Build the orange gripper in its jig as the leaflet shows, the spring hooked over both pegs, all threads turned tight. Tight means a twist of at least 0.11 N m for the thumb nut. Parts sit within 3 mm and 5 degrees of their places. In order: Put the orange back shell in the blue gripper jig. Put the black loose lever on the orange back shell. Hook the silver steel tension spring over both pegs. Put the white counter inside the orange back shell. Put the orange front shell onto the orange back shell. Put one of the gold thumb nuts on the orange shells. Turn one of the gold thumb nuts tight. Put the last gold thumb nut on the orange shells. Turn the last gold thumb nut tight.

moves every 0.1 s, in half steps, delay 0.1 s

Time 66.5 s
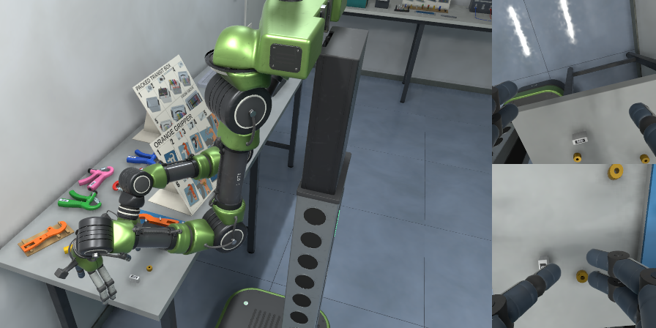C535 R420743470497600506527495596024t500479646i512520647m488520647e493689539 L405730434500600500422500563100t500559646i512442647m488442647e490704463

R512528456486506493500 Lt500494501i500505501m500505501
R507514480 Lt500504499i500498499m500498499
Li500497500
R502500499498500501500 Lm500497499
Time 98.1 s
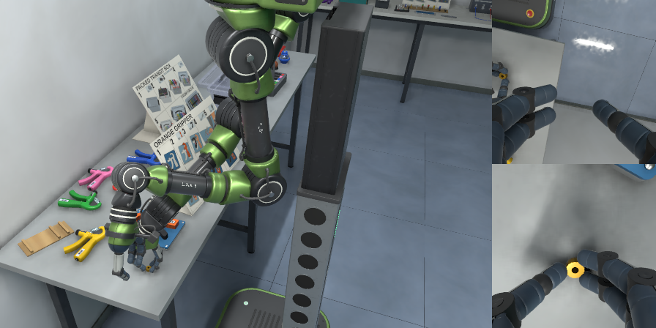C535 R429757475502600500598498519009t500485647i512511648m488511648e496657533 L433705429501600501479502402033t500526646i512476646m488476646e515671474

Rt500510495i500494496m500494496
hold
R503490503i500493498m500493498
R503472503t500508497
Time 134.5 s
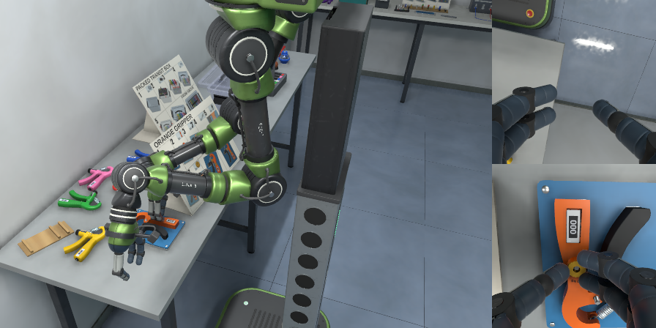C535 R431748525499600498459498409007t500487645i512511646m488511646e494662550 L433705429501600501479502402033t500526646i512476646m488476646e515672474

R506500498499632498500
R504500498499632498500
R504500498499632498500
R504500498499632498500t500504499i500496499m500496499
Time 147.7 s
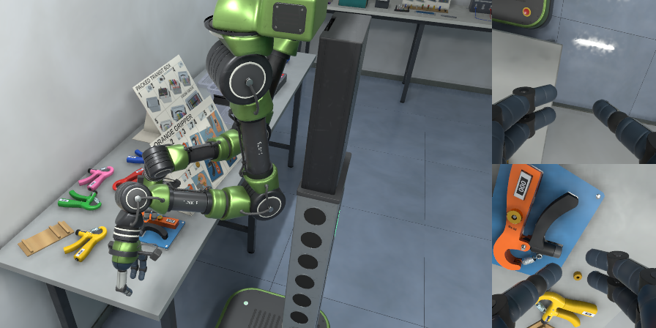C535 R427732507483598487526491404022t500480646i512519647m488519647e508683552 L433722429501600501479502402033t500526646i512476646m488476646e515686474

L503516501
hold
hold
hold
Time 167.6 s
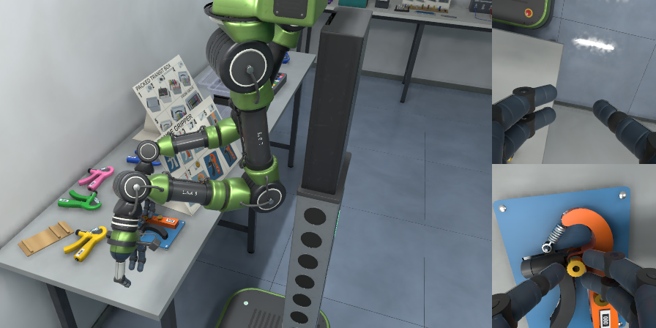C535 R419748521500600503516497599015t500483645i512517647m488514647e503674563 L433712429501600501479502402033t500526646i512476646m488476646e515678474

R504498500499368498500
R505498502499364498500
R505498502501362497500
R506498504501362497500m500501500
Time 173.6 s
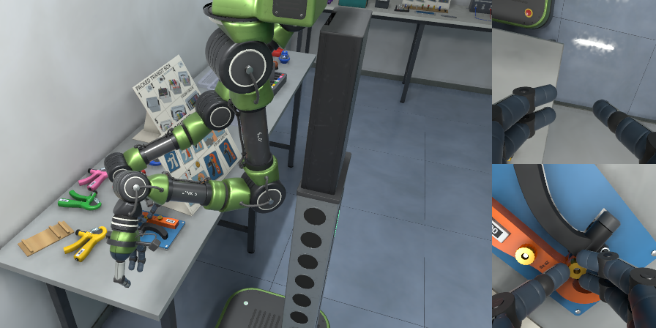C535 R420748522497600500406497465006t500488645i512511646m488511646e478658549 L433712429501600501479502402033t500526646i512476646m488476646e515678474

R503498497497632499500
R501498497497634499500
R501498497496634502500
R501498497496636502500
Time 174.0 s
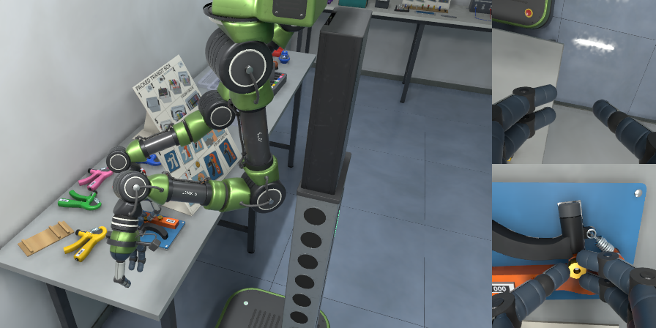C535 R420748522498600503410498543006t500488645i512511646m488511646e483664556 L433712429501600502479502402033t500526646i512476646m488476646e515678474

R501498497496636502500
R499498498496636502500
R497500499497634503500
R497500499497632503500
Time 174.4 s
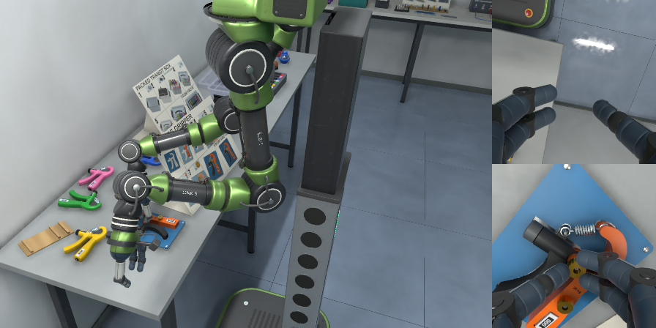C535 R420748521501600503469497595006t500488645i512511646m488511646e496671561 L433712429501600502479502402033t500526646i512476646m488476646e515678474

R498498501499626503500
R498498501499620503500
R498498501500610504500
R499498503500600504500
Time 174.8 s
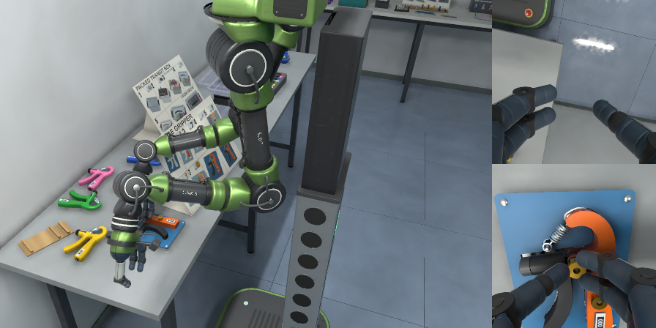C535 R419748521503600503543496590006t500488645i512511646m488511646e506675563 L433712429501600501479502402033t500526646i512476646m488476646e515678474

R501498502500586504500
R501500502500574504500
R501500502502548504500
R501498502501524502500
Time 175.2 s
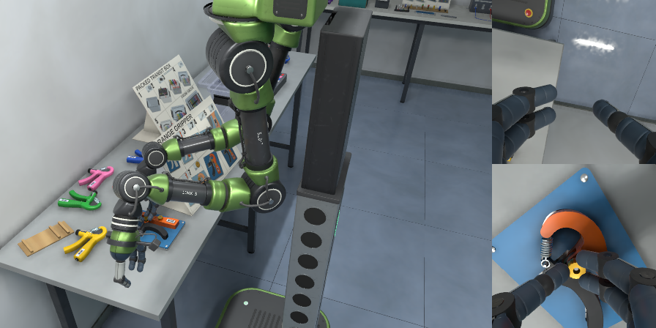C535 R419748522503600502582497558006t500487645i512511646m488511646e510676563 L433712429501600501479502402033t500526646i512476646m488476646e515678474

hold
hold
hold
R503498501499494503500t500505498i500496499m500494498
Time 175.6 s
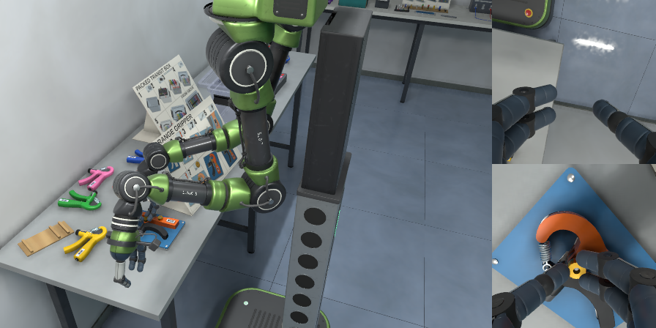C535 R419748522503600502585497553006t500488645i512511646m488511646e511676563 L433712429501600501479502402033t500526646i512476646m488476646e515678474

R502496499499484503500t500499500i500499500m500499500
R502496499498460501500t500498500i500501500m500502500
R502494499500434500500t500498500i500503500m500503500
R502496499500412500500t500498500m500504500
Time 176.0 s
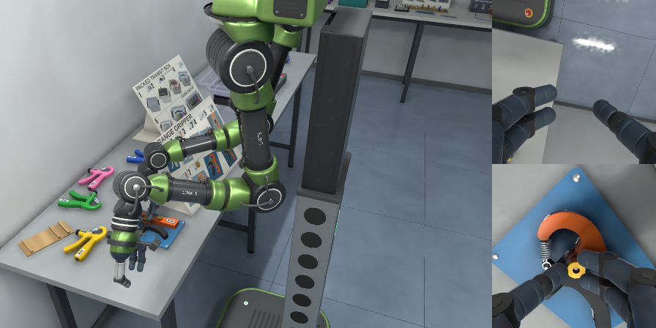C535 R419748521502600502576497564010t500485645i512512647m488512646e510676563 L433712429501600501479502402033t500526646i512476646m488476646e515678474

R504496498498400501500
R504498498498390501500
R504498500498382501500i500502500
R504498500498372501500m500501500
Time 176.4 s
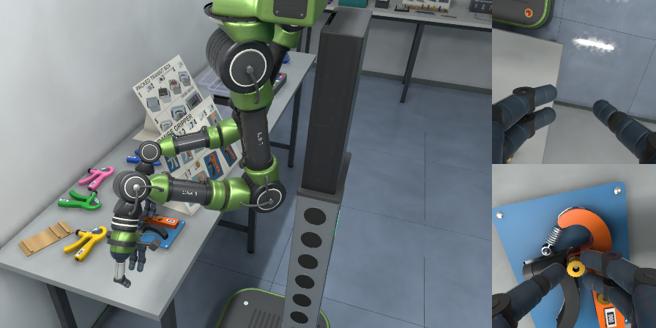C535 R419748521501600503525497597014t500483645i512515647m488516647e503674563 L433712429501600501479502402033t500526646i512476646m488476646e515678474

R504498500499368498500
R504498500499364498500t500499500i500501500
R503496503499364498500
R506496504499362498500
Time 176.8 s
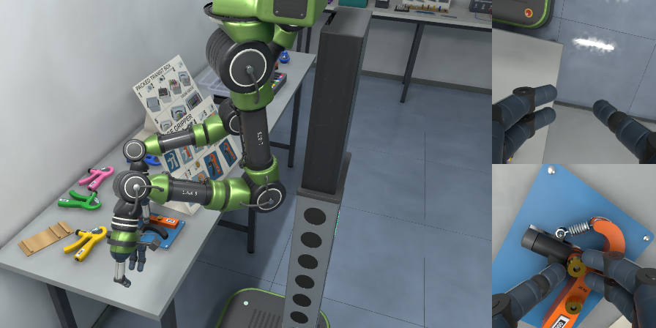C535 R420748521498600502448498585016t500483645i512516647m488516647e490668559 L433712429501600501479502402033t500526646i512476646m488476646e515678474

R506496504502364499500
R504498505502364499500
R502498506502366499500
R502498506502366499500
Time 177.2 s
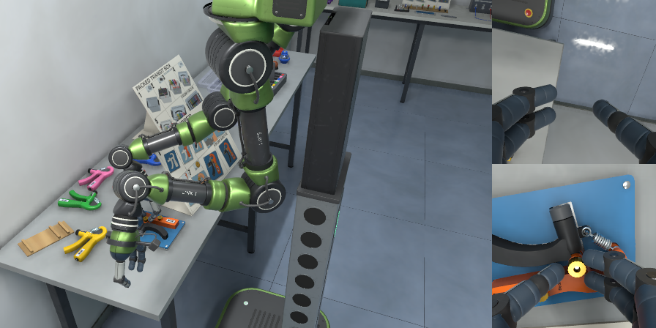C535 R420748522497600499402498519017t500483645i512516647m488516647e479660552 L433712429501600501479502402033t500526646i512476646m488476646e515678474

R502498506503366501500
R502498506503366501500
R502498504503366501500 L503498503
R500498504503366501500
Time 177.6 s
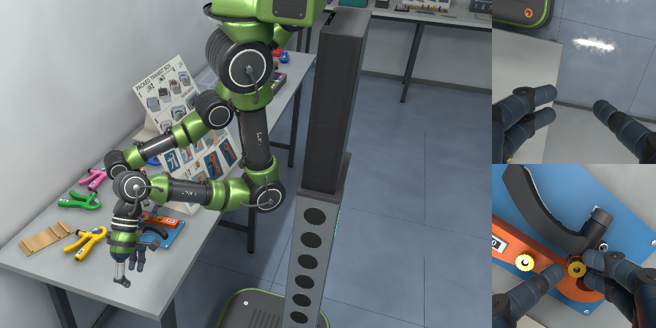C535 R420748522498600497418497442017t500483645i512516647m488516647e480659547 L433712428501600501479502402033t500526646i512476646m488476646e515678474

R500498504503364501500
R499498503503364501500
R499498503502362504500
R498498501502362504500
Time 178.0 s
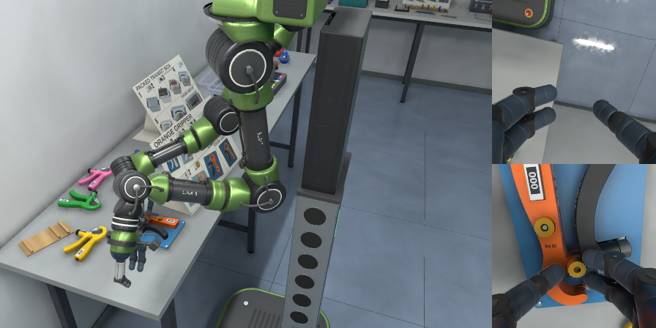C535 R419748523501600497487497401017t500483645i512516647m488516647e490665548 L433712429501600501479502402033t500526646i512476646m488476646e515678474

R499500503502362504500
R498498501502364504500
R498498501499366503500
R497498499499372503500
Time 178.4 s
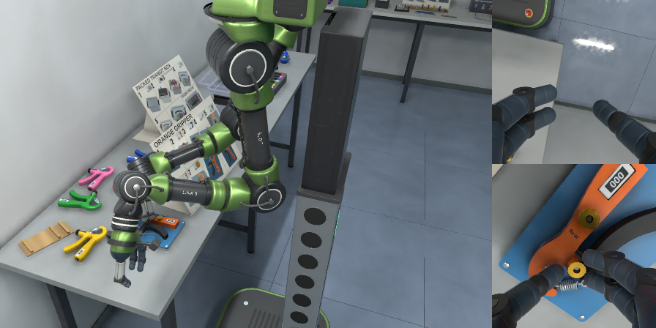C535 R419748523503600499564497423017t500483645i512516647m488516647e502672554 L433712429501600501479502402033t500526646i512476646m488476646e515678474

R499498498497378503500
R499500498497388503500
R501500497497398503500
R499500498499412503500
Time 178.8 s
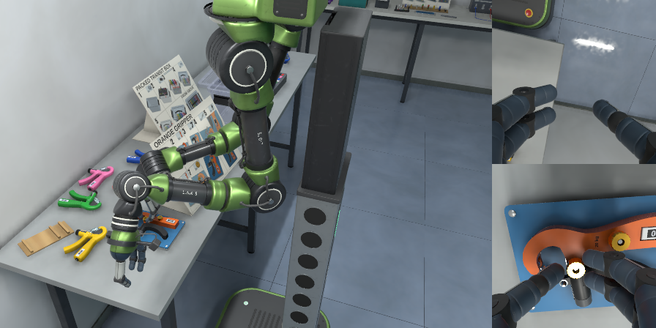C535 R419748522504600500599497486017t500483645i512516647m488516647e510676560 L433712429501600501479502402033t500526646i512476646m488476646e515678474

R502500499498426501500
R500498500498452501500
hold
R503500501
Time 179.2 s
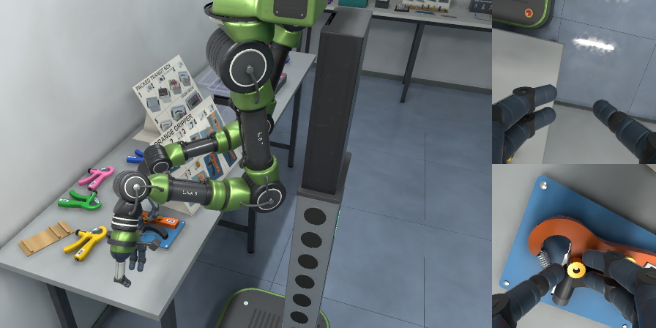C535 R419748522503600501597497526017t500483645i512516647m488516647e511676562 L433712429501600501479502402033t500526646i512476646m488476646e515678474

hold
hold
Rt500503500i500496500m500496500
Rt500504500i500495500m500495500
Rt500504500i500495500m500495500
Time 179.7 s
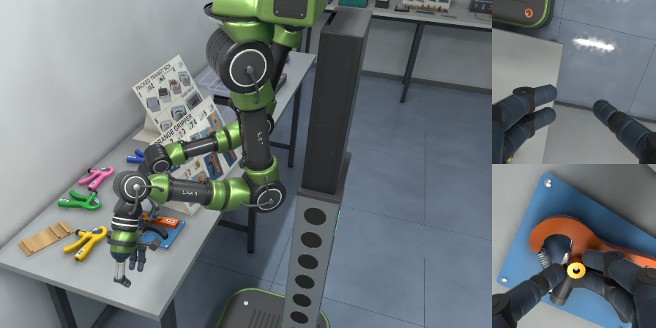C535 R419748522503600501596497527012t500484645i512514647m488514647e511676562 L433712429501600501479502402033t500526646i512476646m488476646e515678474

Rt500504500i500495500m500495500
Rt500499500i500495500m500500499
Rt500504498i500497498m500496498
Rt500509496i500494497m500492497
hold
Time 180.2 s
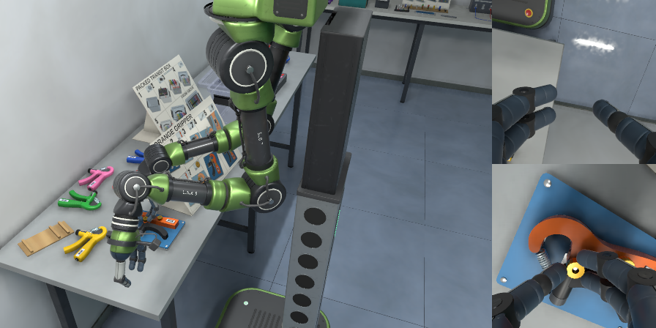C535 R419748522503600501596497527008t500486645i512511646m488512646e511676562 L433712429501600501479502402033t500526646i512476646m488476646e515678474

R503498501500502500500m500493498
R503498501500516500500
R501498502501532502500
R501498502501556502500
R501498502501574502500
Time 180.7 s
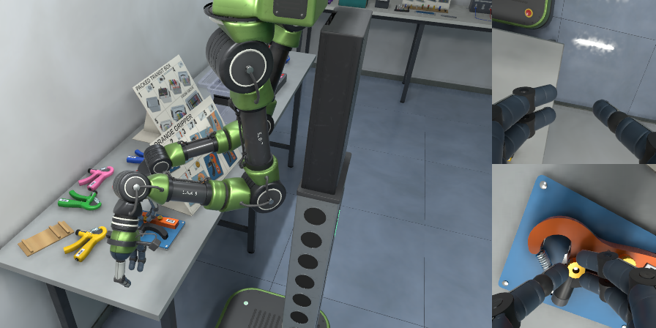C535 R419748522503600501599497515007t500487645i512511646m488512647e511676561 L433712429501600501479502402033t500526646i512476646m488476646e515678474

R501498502500590500500
R502498504501600502500
R502498504501612502500
R503498503501622502500t500509497i500493497m500493497
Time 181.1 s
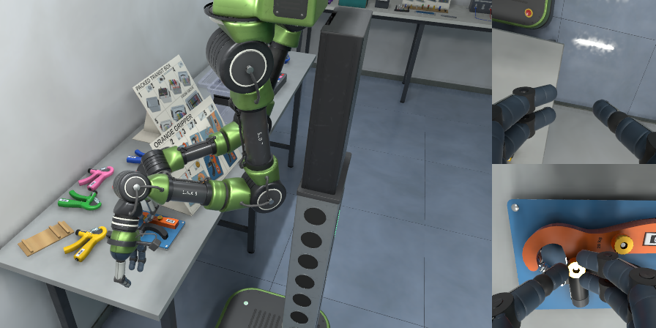C535 R419748522503600499592497462007t500487645i512511646m488512647e506674557 L433712429501600501479502402033t500526646i512476646m488476646e515678474

R503498503500628500500m500492497
R505498502500632500500t500510495i500491496m500491496
R505498502502632499500t500511495
R505498502502634499500m500491496
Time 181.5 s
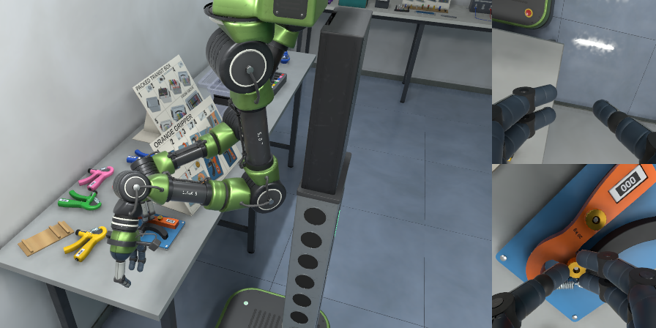C535 R419748523501600497539497408006t500487644i512511646m488511646e496669550 L433712429501600501479502402033t500526646i512476646m488476646e515678474

R505498502502634499500
R505498502499634498500
R504498500499632498500
R504498500499632498500
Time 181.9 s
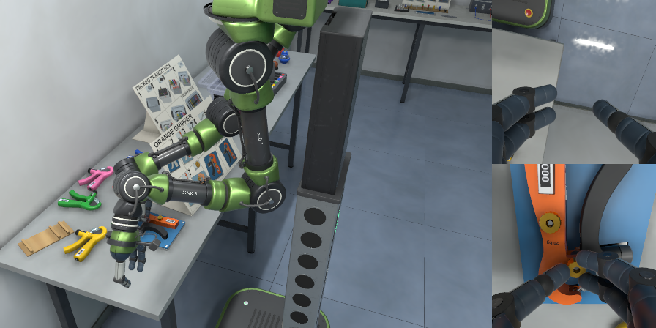C535 R419748523498600498460498408006t500488644i512511646m488511646e483661546 L433712429501600501479502402033t500526646i512476646m488476646e515678474

R506498498499632498500
R506498498497632499500
R504498498497632499500
R504498498498632501500
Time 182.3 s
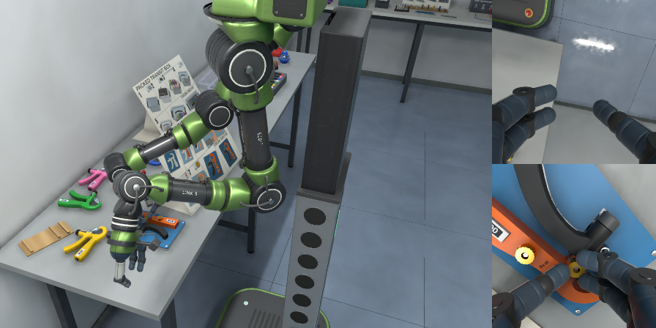C535 R420748522498600500406498465006t500488644i512511646m488511646e478658549 L433712429501600501479502402033t500526646i512476646m488476646e515678474

R503498497498632501500
R503500497498634501500
R501500497496634500500
R499500498496636502500
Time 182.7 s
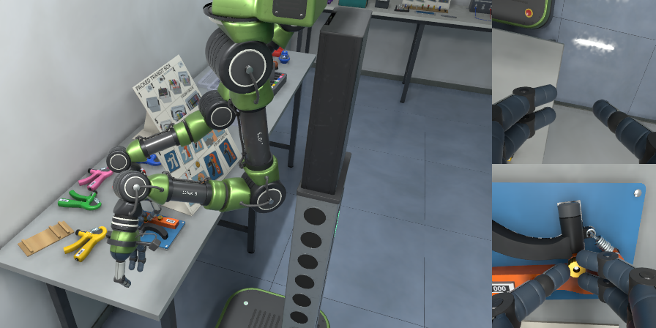C535 R420748522498600503410497543005t500488644i512511646m488510646e483664556 L433712429501600502479502402033t500526646i512476646m488476646e515678474

R499498498496636502500
R499498498496636502500
R499500498497634503500
R497500499499632503500t500510496i500490496m500493498
